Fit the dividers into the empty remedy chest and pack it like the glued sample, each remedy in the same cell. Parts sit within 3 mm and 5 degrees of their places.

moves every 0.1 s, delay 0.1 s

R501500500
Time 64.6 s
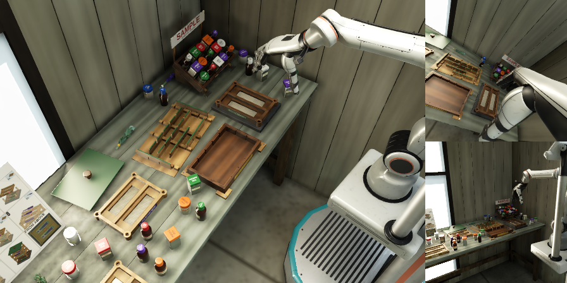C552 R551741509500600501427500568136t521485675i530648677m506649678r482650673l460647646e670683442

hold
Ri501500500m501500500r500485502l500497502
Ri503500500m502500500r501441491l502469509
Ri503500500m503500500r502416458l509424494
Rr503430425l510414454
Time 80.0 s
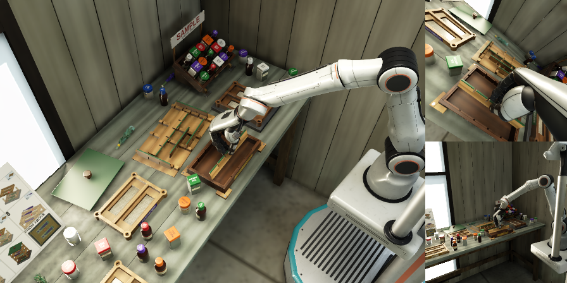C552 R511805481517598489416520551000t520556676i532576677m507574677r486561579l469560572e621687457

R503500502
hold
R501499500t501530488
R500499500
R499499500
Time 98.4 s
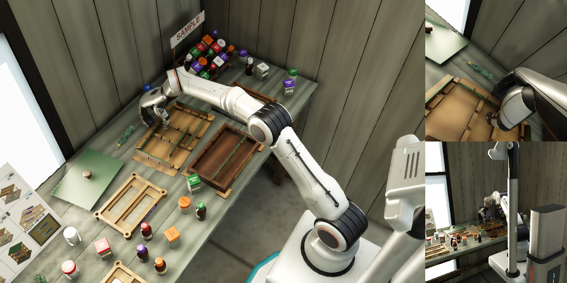C552 R442813521508600496413509548048t521532676i534601678m509601678r486557594l470556585e538720439

R499506501500500500500
R499505500
hold
hold
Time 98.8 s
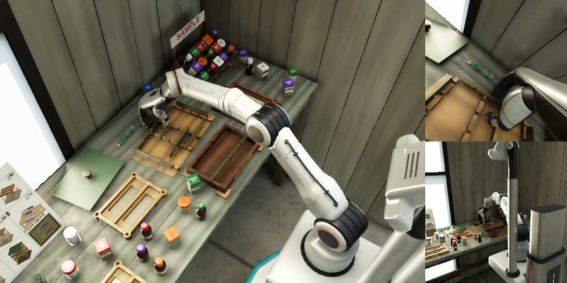C552 R441816521508600496413509548048t521532676i534601678m509602678r486557594l470556585e537722440

hold
hold
hold
hold
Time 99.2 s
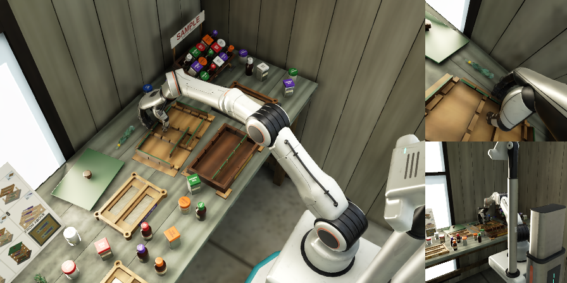C552 R441816521508600496413509548048t521532676i534601678m509602678r486557594l470556585e537722440

R499500501
R497500503500500499500
R495501503
R496501502499500499500
R500501500
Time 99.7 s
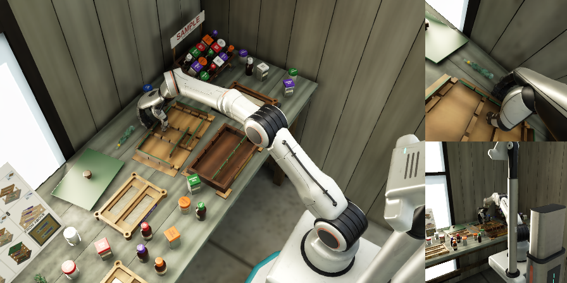C552 R440816522509599496413510548048t521532676i534601678m509601678r486557594l470556585e536725441

R503500499
R505499498
R505498497
R505498497
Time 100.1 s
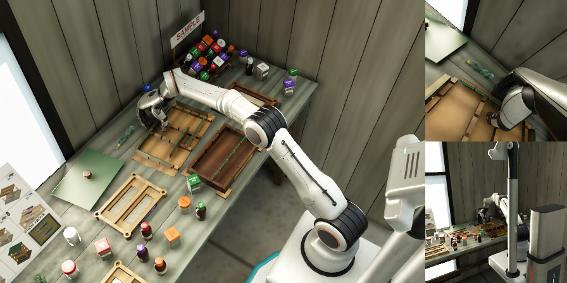C552 R440817522510599495413511548048t521532676i534601678m509601678r486557594l470556585e535725441

R505497497
hold
hold
R500496500501500501500
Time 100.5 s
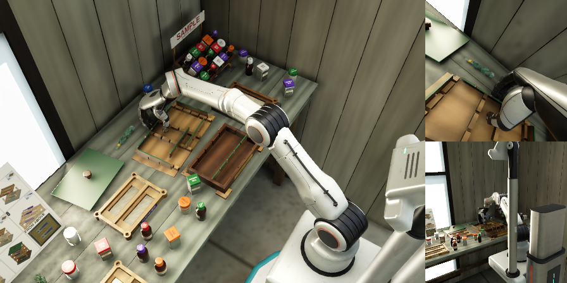C552 R442816521510599495413511548048t521532676i534601678m509601678r486557594l470556585e537723440

R498493501502500503500
R499489500504500506500
R502488499505500509500t500502500i500497500m500497500
R503486498506499511500t500508500i500491500m500492500
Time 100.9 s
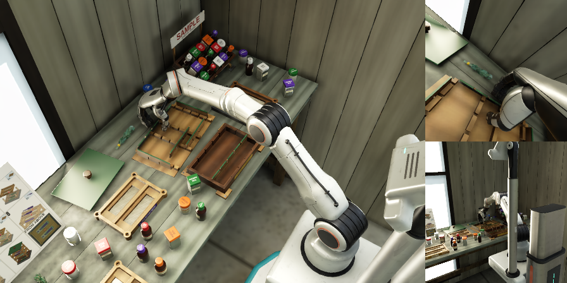C552 R441814521505600498413505548048t521532676i534601678m509601678r486557594l470556585e538720439

R504488498505500511500t500511500i500488500m500488500
R503492498504500508500t500511500i500487500m500488500
R502497499503500506500t500509500i500494500m500495500
R501499499502499505500t500503500i500496500m500496500
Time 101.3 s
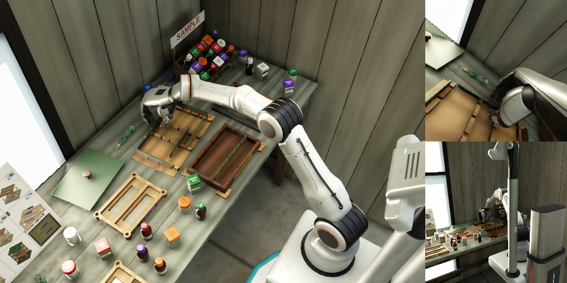C552 R441809521490599506413489547025t521542676i534589678m509589678r486557594l470556585e544711435

R502499499502499505500t500503500
R502498499503499506500t500501499i500497499m500498499r500500499l500500499
R502499498503500506500t500501500i500499500m500499500l500500499
R501499498503500506500l500499500
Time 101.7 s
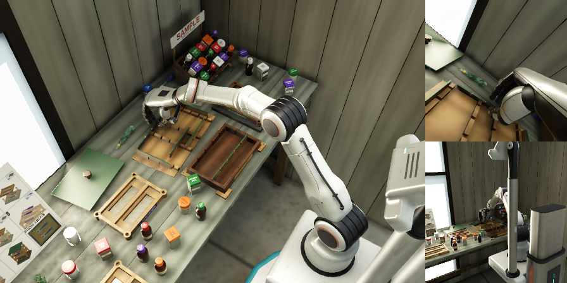C552 R441809521482598510413479545017t521547676i534585678m509586678r486557594l470556585e546709434

R501499499503499506500l500500501
R502499499503499506500
R502499499502499505500
R501499499502500505500
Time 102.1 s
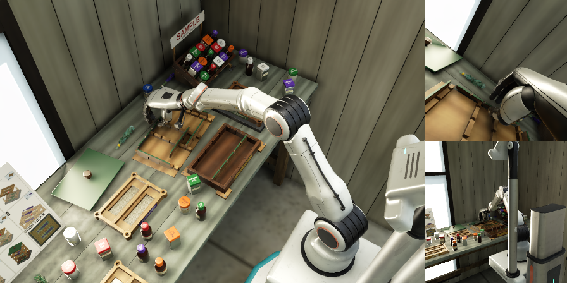C552 R441809521474595515415470544016t521547676i534585678m509585678r486557593l470555585e548707433

R501499500502500504500
hold
hold
R501500499500500501500
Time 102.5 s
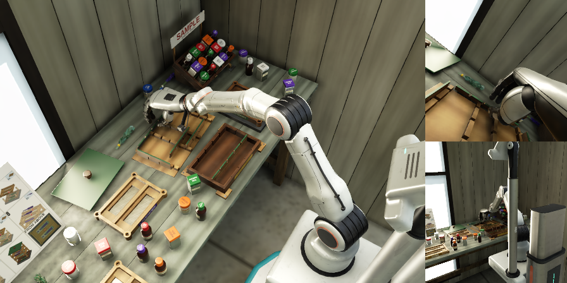C552 R441808521469593517417464542016t521547676i534585678m509585678r486557593l470555585e548707433

hold
hold
hold
R500500499501500501500
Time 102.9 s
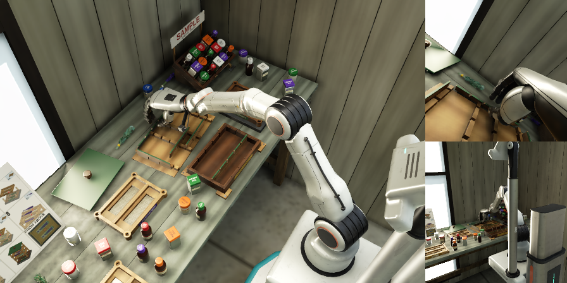C552 R441809521468593517417464543016t521547676i534585678m509585678r486557593l470555585e548707433

R500502498502500502500
R501505498502499504500
R501505499502499505500
R500507501502500504500
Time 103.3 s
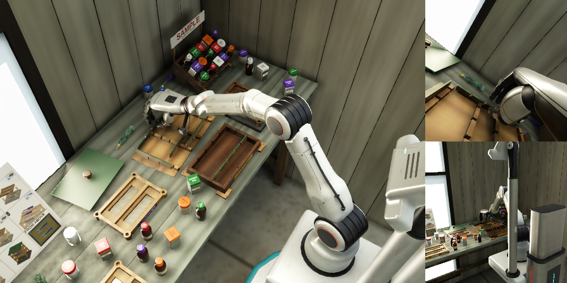C552 R440810521465592519418460541016t521547676i534585678m509585678r486557593l470555585e548707434

R498508501502501503500
R497507501
R497505500
R499502500
